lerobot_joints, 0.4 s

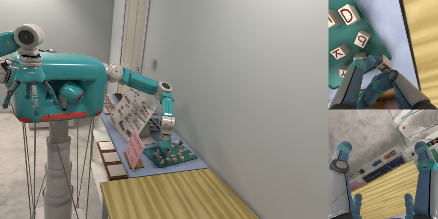R joints 91 52 -49 93 103 -116 -24, 442 -197 441, 0 0 -100, 0 100 0, 126, tips 0 -73 123, 72 0 123, 0 72 123, -72 0 123. L joints 27 73 -47 102 -109 74 45, 384 439 52, 0 0 -100, 98 21 0, 0, tips 0 -24 80, 15 0 124, 0 5 96, -15 0 124. Torso joints 538. Base. Camera 1288 -327 759, -73 59 -34, 58 80 15
{"right_j1.pos": 91.4, "right_j2.pos": 51.7, "right_j3.pos": -49.5, "right_j4.pos": 93.5, "right_j5.pos": 103.4, "right_j6.pos": -115.5, "right_j7.pos": -24.0, "right_grip.pos": 100, "right_thumb_x.pos": 0.0, "right_thumb_y.pos": -72.6, "right_thumb_z.pos": 123.2, "right_index_x.pos": 72.4, "right_index_y.pos": 0.0, "right_index_z.pos": 123.3, "right_middle_x.pos": 0.0, "right_middle_y.pos": 72.4, "right_middle_z.pos": 123.3, "right_ring_x.pos": -72.4, "right_ring_y.pos": 0.0, "right_ring_z.pos": 123.3, "left_j1.pos": 27.2, "left_j2.pos": 72.7, "left_j3.pos": -46.5, "left_j4.pos": 102.3, "left_j5.pos": -108.6, "left_j6.pos": 73.7, "left_j7.pos": 45.0, "left_grip.pos": 0, "left_thumb_x.pos": 0.0, "left_thumb_y.pos": -23.9, "left_thumb_z.pos": 79.6, "left_index_x.pos": 15.0, "left_index_y.pos": 0.0, "left_index_z.pos": 124.3, "left_middle_x.pos": 0.0, "left_middle_y.pos": 5.3, "left_middle_z.pos": 96.1, "left_ring_x.pos": -15.4, "left_ring_y.pos": 0.0, "left_ring_z.pos": 124.4, "t1.pos": 538.3, "forward.pos": 0.0, "left.pos": 0.0, "turn_left.pos": 0.0}

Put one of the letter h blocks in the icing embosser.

{"right_j1.pos": 91.3, "right_j2.pos": 51.7, "right_j3.pos": -49.5, "right_j4.pos": 93.7, "right_j5.pos": 103.4, "right_j6.pos": -115.5, "right_j7.pos": -23.9, "right_grip.pos": 100, "right_thumb_x.pos": 0.0, "right_thumb_y.pos": -72.5, "right_thumb_z.pos": 123.2, "right_index_x.pos": 72.3, "right_index_y.pos": 0.0, "right_index_z.pos": 123.3, "right_middle_x.pos": 0.0, "right_middle_y.pos": 72.3, "right_middle_z.pos": 123.3, "right_ring_x.pos": -72.3, "right_ring_y.pos": 0.0, "right_ring_z.pos": 123.3, "left_j1.pos": 20.7, "left_j2.pos": 82.5, "left_j3.pos": -42.3, "left_j4.pos": 109.5, "left_j5.pos": -104.2, "left_j6.pos": 70.8, "left_j7.pos": 58.0, "left_grip.pos": 0, "left_thumb_x.pos": 0.0, "left_thumb_y.pos": -23.5, "left_thumb_z.pos": 84.3, "left_index_x.pos": 1.6, "left_index_y.pos": 0.0, "left_index_z.pos": 117.6, "left_middle_x.pos": 0.0, "left_middle_y.pos": 12.0, "left_middle_z.pos": 85.3, "left_ring_x.pos": -0.7, "left_ring_y.pos": 0.0, "left_ring_z.pos": 117.5, "t1.pos": 539.1, "forward.pos": 0.0, "left.pos": 0.0, "turn_left.pos": 0.0}
